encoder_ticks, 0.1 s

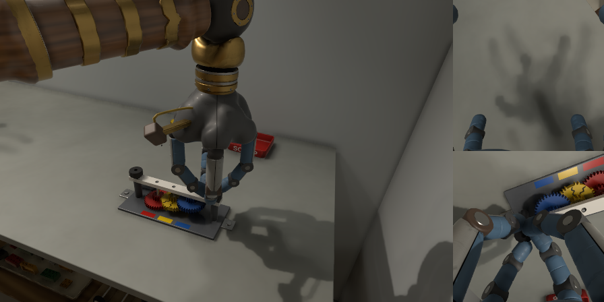R joints 83 26 -55 81 22 -97 -53, 498 -658 77, 0 2 -100, 91 42 0, 6, tips 0 -17 179, 8 -6 172, 8 8 173, -21 14 178. L joints 79 12 -85 98 59 -98 30, 515 77 135, -13 -71 -69, -94 -12 31, 195, tips 0 110 179, 110 0 179, 0 -110 179, -110 0 179. Torso joints 525. Base. Camera 144 -796 374, 82 26 -50, 34 -94 6
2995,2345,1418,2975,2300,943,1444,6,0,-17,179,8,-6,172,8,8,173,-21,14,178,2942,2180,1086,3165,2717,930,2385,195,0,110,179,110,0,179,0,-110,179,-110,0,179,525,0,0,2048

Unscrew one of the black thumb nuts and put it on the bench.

3028,2375,1348,2970,2335,967,1185,0,0,2,166,-7,0,163,0,-9,161,8,0,160,2936,2182,1089,3163,2719,932,2387,195,0,110,179,110,0,179,0,-110,179,-110,0,179,524,0,0,2048
